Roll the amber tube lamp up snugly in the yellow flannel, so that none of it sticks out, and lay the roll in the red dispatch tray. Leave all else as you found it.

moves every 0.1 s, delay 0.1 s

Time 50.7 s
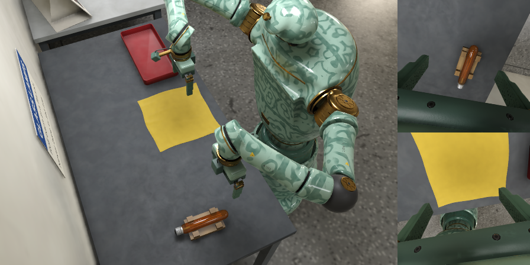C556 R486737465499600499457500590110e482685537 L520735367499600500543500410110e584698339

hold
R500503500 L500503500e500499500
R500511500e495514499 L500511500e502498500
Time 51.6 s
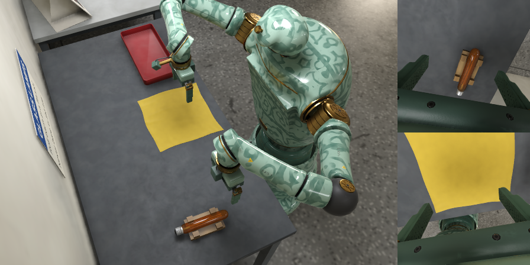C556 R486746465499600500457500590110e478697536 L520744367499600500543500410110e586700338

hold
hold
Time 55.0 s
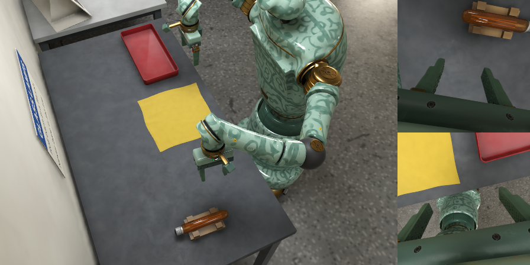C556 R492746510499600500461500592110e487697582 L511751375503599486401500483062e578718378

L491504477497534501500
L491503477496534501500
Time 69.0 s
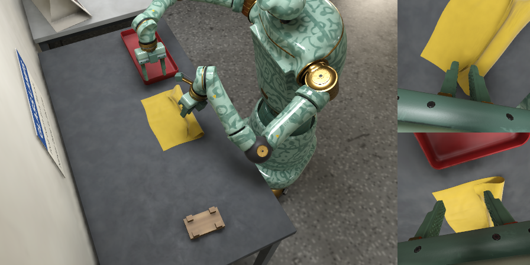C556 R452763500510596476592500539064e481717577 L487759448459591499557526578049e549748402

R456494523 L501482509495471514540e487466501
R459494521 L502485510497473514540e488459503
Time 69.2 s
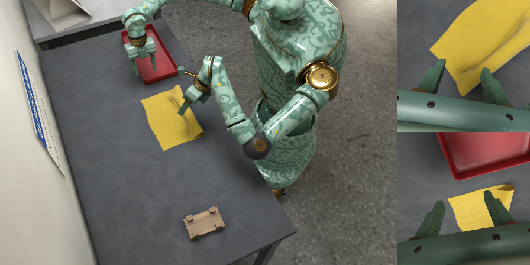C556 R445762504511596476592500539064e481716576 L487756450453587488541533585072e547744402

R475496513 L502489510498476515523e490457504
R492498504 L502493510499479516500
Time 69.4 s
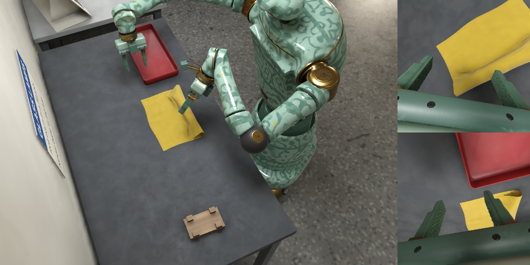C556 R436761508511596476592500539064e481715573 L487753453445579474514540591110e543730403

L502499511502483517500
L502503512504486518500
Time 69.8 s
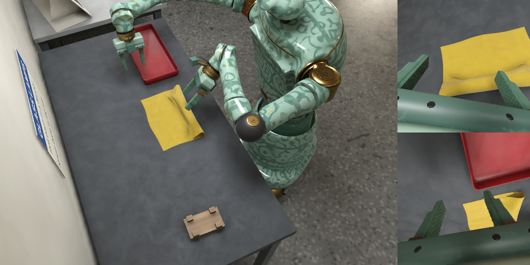C556 R436761508510597476592500539064e481715573 L488753457434566464486537592110e541725407

L501514514507495521500e496523508
L501517514507496522500e497526509
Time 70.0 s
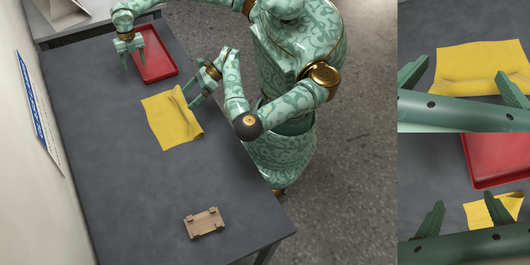C556 R436761508510597476592500539064e481715573 L488757461424554463474528593110e539731410

L501520515507497522500
L502521514507497522500
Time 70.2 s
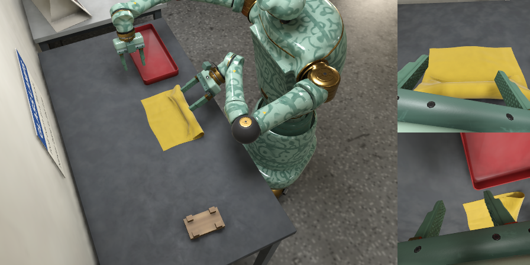C556 R436761508510597476592500539064e481715573 L488760463419545463469520593110e538734411

L502522513507497522500
L502521513506496521500
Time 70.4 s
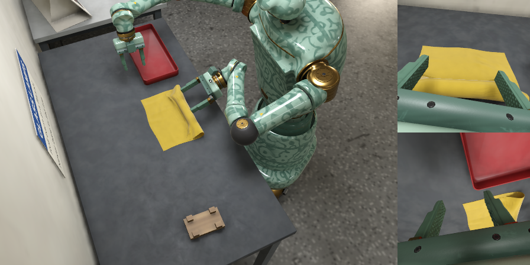C556 R436761508510597476592500539064e481715573 L488767467412530463464507593110e538744415

L503513509504498513500
L502504503
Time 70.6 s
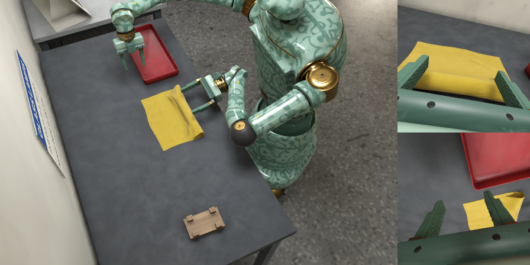C556 R436761508510597476592500539064e481715573 L488770469410521462461500592110e539751418

hold
hold
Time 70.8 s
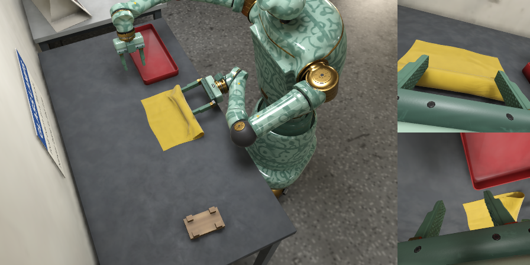C556 R436761508510597476592500539064e481715573 L488770469410521463462500592110e539750418

L492505497
L485510494
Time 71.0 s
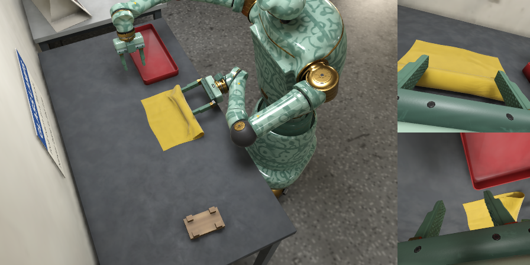C556 R436761508510597476592500539064e481715573 L487771469410521462462500592110e538748418

L489512495
L497513498e498497502
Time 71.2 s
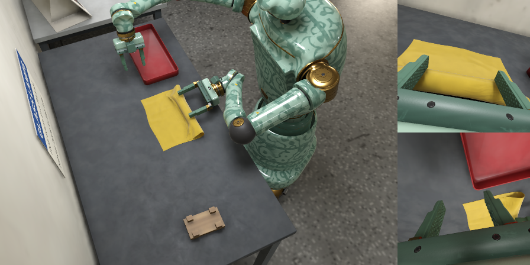C556 R435761508510597476592500539064e481715573 L484774467410520462462500592110e537745418

L501508500e498500502
Le499501501
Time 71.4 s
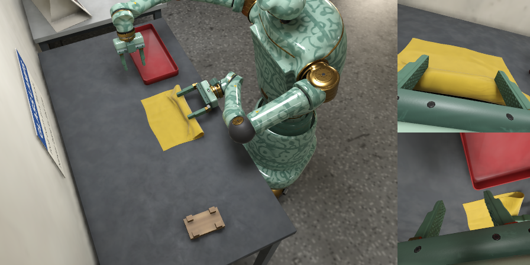C556 R436761508510597476592500539064e481715573 L484774467409519462462500592110e537745418

L501506500
hold
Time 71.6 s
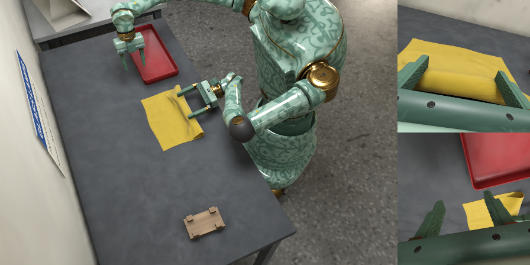C556 R436761508510597476592500539064e481715573 L484774467409519462462500592110e536745419

hold
L501505500
L498505499
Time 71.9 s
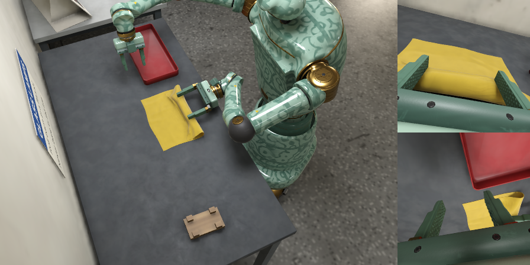C556 R436761508510597476592500539064e481715573 L484774467409519462462500592110e536745419

L482507492
L464509485
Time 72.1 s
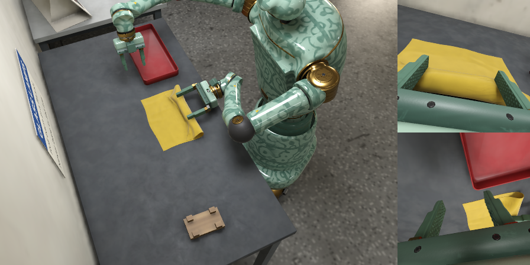C556 R436761508510597476592500539064e481715573 L480775466409519462462500592110e536741418

L455511482e493467504
L457508483501500498500e495475505
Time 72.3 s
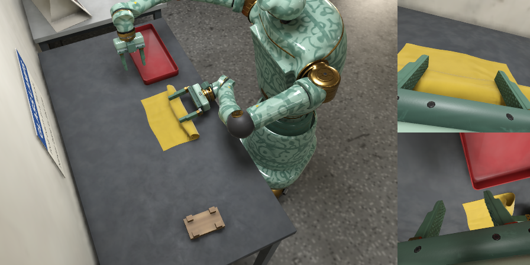C556 R436761508510597476592500539064e481715573 L470775462409519462462501592110e534734419

L474499489e498482502
L495487498502500499500e500488497
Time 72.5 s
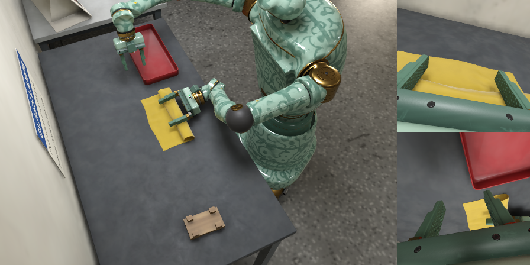C556 R436761508510597476592500539064e481715573 L464776459410520462461501592110e533731420

L522482509e502499495
L539489515e503513496
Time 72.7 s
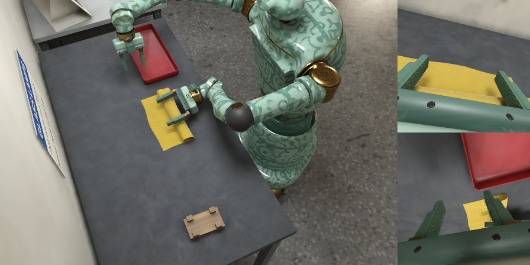C556 R435761508510597476592500539064e481715573 L468772460410521462462500592110e534729419

L528503511
L507514503
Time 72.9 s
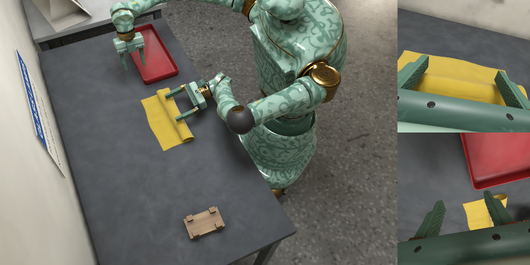C556 R436761508510597476592500539064e481715573 L475772463410521462462500592110e534733418

L482514493
L464510485
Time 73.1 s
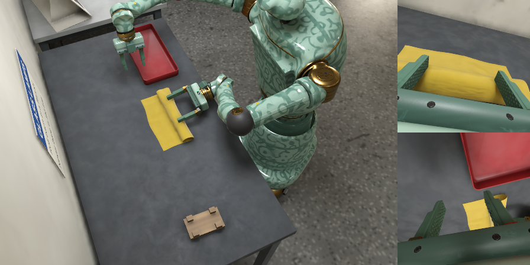C556 R436761508510597476592500539064e481715573 L471774462410519462461500592110e534732419

L455511482e496483507
L456509482e496486508
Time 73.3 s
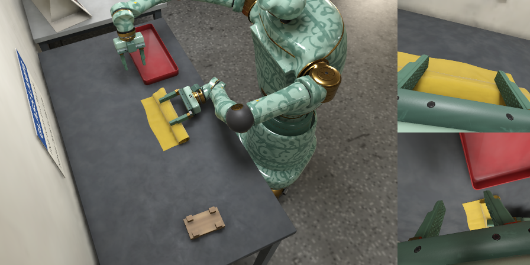C556 R436761508510597476592500539064e481715573 L461775458410519462461501592110e533729421

L474499489e498488503
L496487498
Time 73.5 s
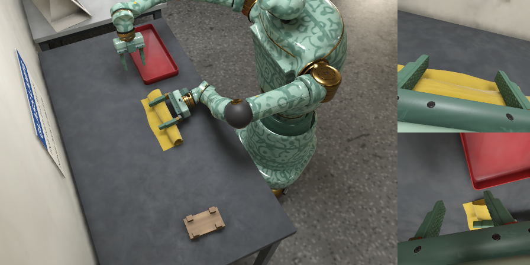C556 R436761508510597476592500539064e481715573 L455776455410520462461501592110e532727422

L520483508
L537489514
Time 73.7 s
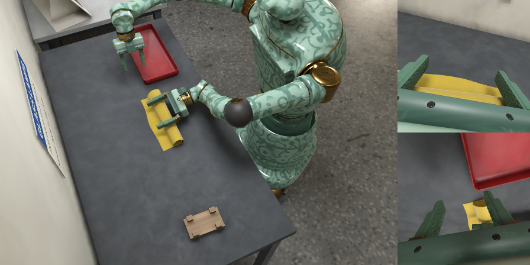C556 R435761508510597476592500539064e481715573 L458772456410521462462500592110e533724420

L528503511
L506514503
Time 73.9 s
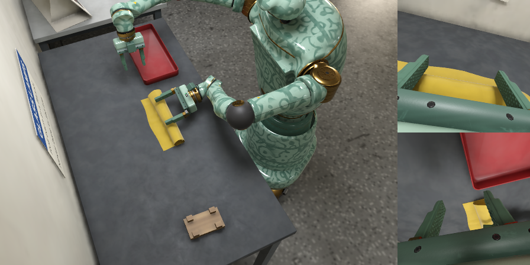C556 R436761508510597476592500539064e481715573 L465772459410521463462500592110e534727419

L481514493e497501507
L463509485e496492509
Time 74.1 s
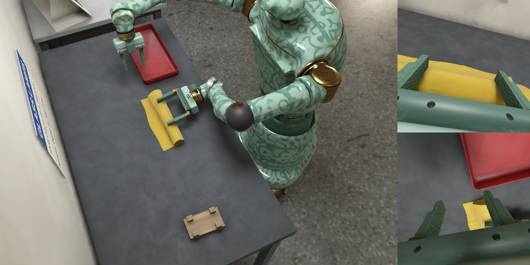C556 R436761508510597476592500539064e481715573 L461774458410519462461500592110e533727420

L455511481e496494510
L457509482e496498510
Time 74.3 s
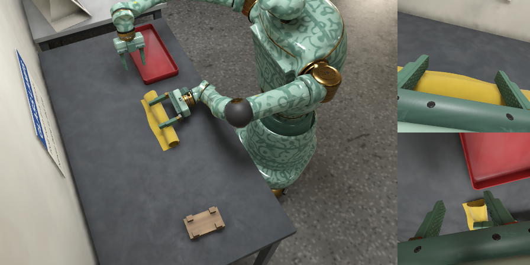C556 R436761508510597476592500539064e481715573 L451775453410519462461501592110e532725423

L474499490
L495487498
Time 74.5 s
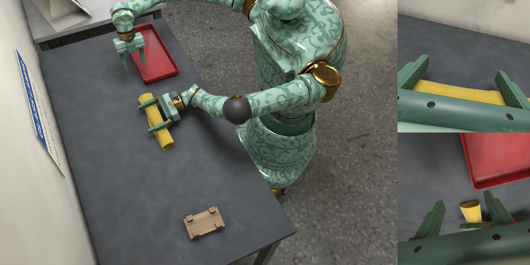C556 R435761508510597476592500539064e481715573 L445775451410521462461501592110e531725424

L520483508
L537490514
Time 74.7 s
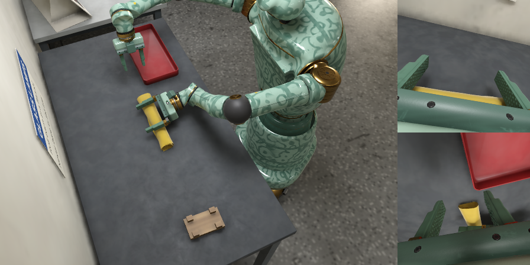C556 R435761508510597476592500539064e481715573 L446772451410521462461500592110e532723423

L527503511e501504497
L506514503
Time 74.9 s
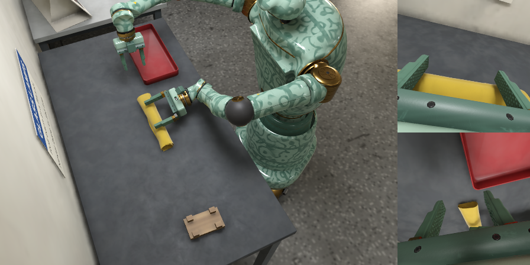C556 R436761508510597476592500539064e481715573 L455772455410521463462500592110e533723421

L481514493
L464510485
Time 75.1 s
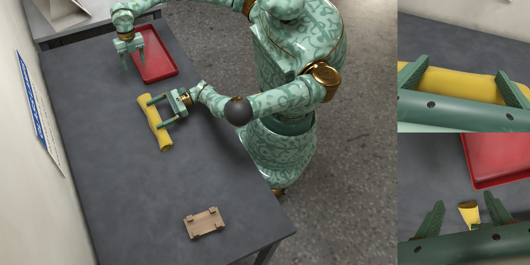C556 R436761508510597476592500539064e481715573 L451774454410519462461500592110e532725422

L456511482
L456511483e496513511
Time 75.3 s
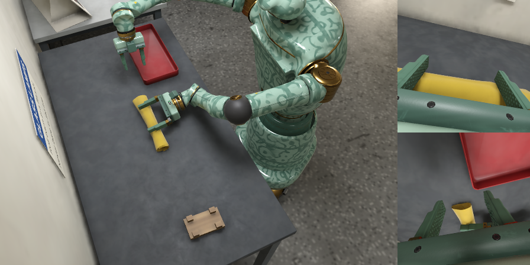C556 R436761508510597476592500539064e481715573 L444775450410519462461501592110e532725424

L474509490e498513506
L493504497e500506500
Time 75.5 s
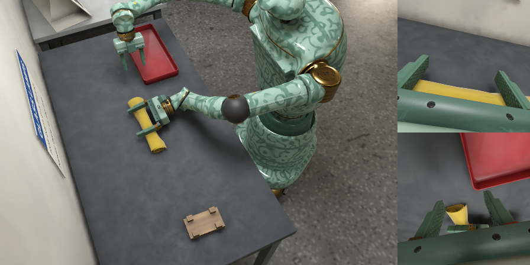C556 R436761508510597476592500539064e481715573 L435776446410520462461501592110e531727426

L501494501
L501485501
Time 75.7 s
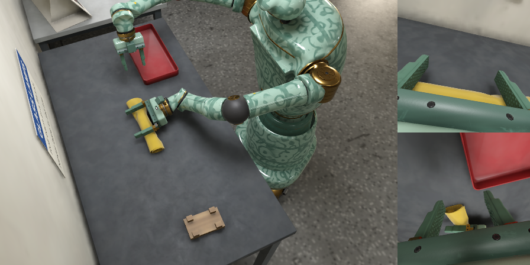C556 R436761508510597476592500539064e481715573 L435775447410521462462501592110e531727426

L500486500
hold
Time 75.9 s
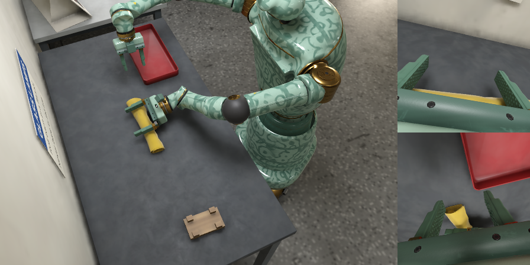C556 R435761508510597476592500539064e481715573 L435772447410521462462500592110e531726425

hold
hold
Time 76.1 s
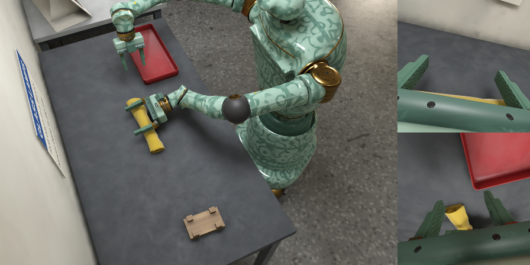C556 R436761508510597476592500539064e481715573 L435772447410521462462500592110e531725425

hold
hold
L518485500
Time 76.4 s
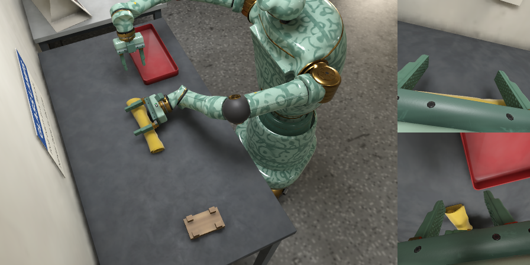C556 R436761508510597476592500539064e481715573 L435772447410521462462500592110e531725425

R501500497499500500500 L535473497
R507501477496499501500 L540474482e518477464
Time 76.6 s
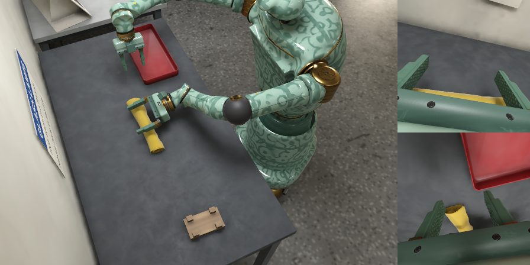C556 R436761508510596475592500539064e481715573 L442766446410521463462500592110e534721419

R512503456492498501500 L536484466e523481460
R513504447489498501500 L532491456e527485459
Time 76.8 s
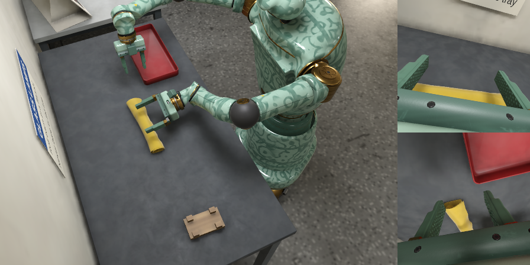C556 R437762502510595472592502540064e480716571 L448763442410521463462500592110e536718415

R513504447488498501500 L529494454e530489460
R514503447488498502500 L528494453e533489463
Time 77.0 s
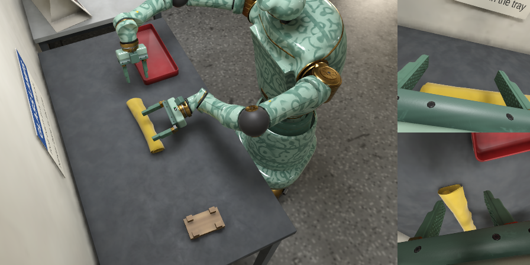C556 R441763487510592462591507541064e479720565 L456761430410521463462500592110e545714401

R514503446489498502500 L528495453e538497462
R514503446489497502500 L528496453e544506460
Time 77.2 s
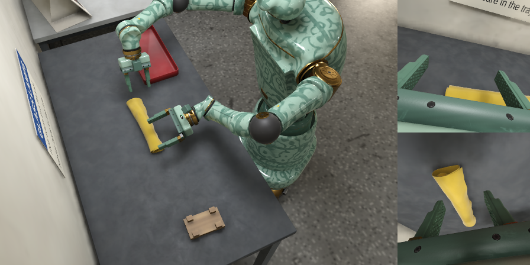C556 R444763476510589455590511542064e480723559 L463760419410521463462500592110e554713393

R513504446488497501500 L526497455e545512464
R513503447488498501500 L516497473e530509479
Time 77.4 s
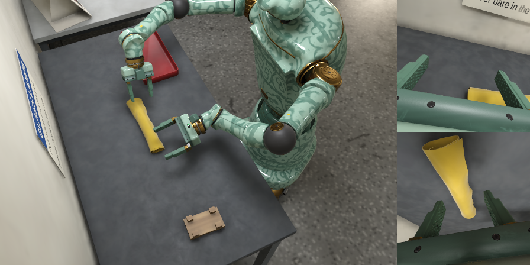C556 R447765464511585448589515543064e480726553 L469760409410521463462500592110e564715385

R513502451489498502500 L506498492
R508501470493499501500
